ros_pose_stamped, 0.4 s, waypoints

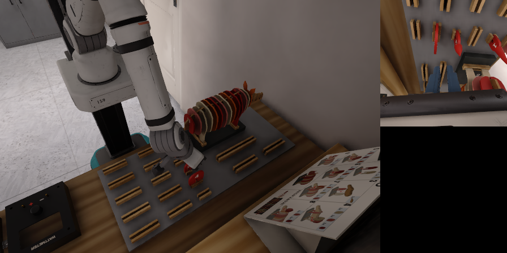R 549 133 905, -7 46 -89, -98 -20 -3, 12. Base. Camera 853 -107 1495, -55 38 -74, 55 84 3
pose: {position: {x: 0.5488, y: 0.1332, z: 0.9049}, orientation: {x: -0.754, y: 0.611, z: 0.177, w: 0.161}}
gripper: {position: 0.0124}
base: {forward: 0.0000, left: 0.0000, turn_left: 0.000}

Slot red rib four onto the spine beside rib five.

pose: {position: {x: 0.5660, y: 0.0814, z: 0.8706}, orientation: {x: -0.681, y: 0.686, z: 0.181, w: 0.182}}
base: {forward: -0.0001, left: 0.0000, turn_left: 0.000}
